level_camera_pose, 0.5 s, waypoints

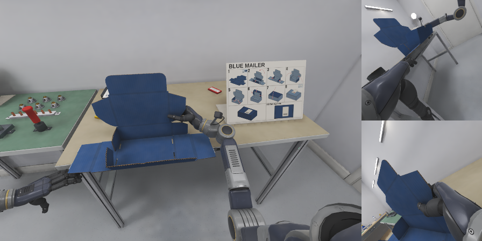R -45 384 510, -99 6 -14, -15 -28 95, 0, tips 17 48 122, 21 61 125, 4 56 125, -12 52 121, -27 57 109. L -441 587 274, 42 87 27, -73 50 -47, 96, tips 15 36 106, 21 -130 107, 4 -130 108, -13 -131 105, -31 -125 83. Base. Camera 1361, 0 62 78, 100 0 0
R489596378401506486485472595000t500500500i500500500m500500500r500500500l500500500 L390647318542587527427550453096t500500500i500500500m500500500r500500500l500500500 B500500500

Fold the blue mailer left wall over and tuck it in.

R489598378401507486485474595000t491519489i499484494m501490495r501497499 L390638318541587528429550451096l500500501
